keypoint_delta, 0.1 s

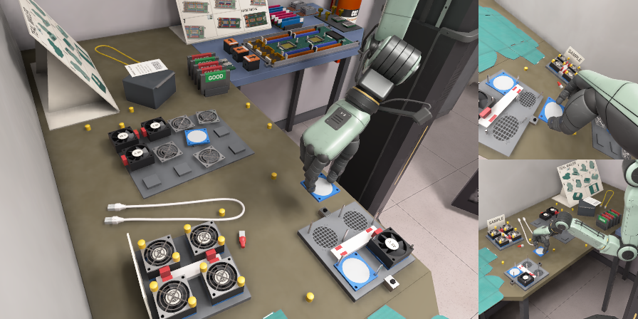R 198 492 465, 1 100 -2, -85 -1 -52, 22, tips 20 28 149, 20 84 150, 8 54 76, -13 51 68. Base. Camera 594, 4 69 73, 100 -5 0

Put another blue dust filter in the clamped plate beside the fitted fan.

R545500483489500492515501508t501513498i502487497m500499501r500500500
